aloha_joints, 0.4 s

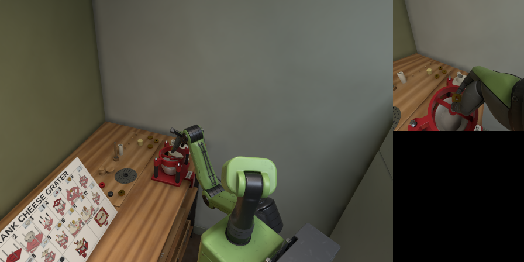R joints 50 14 101 -110 51, 645 -261 1009, 32 28 -91, 65 -76 0, 10, tips 15 28 124, 15 63 125, 6 44 67, -10 41 60. Torso joints 592. Base. Camera -188 437 1849, 58 -59 -56, -67 -74 9
[0.876, 0.241, 1.765, -1.911, 0.882, 0.11, 0.015, 0.028, 0.124, 0.015, 0.063, 0.125, 0.006, 0.044, 0.067, -0.010, 0.041, 0.060, 0.592, 0.000, 0.000, 0.000]

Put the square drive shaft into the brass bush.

[0.804, 0.229, 1.785, -1.865, 0.910, 0.00, 0.015, 0.034, 0.122, 0.016, 0.057, 0.124, 0.006, 0.044, 0.067, -0.010, 0.041, 0.060, 0.592, 0.000, 0.000, 0.000]
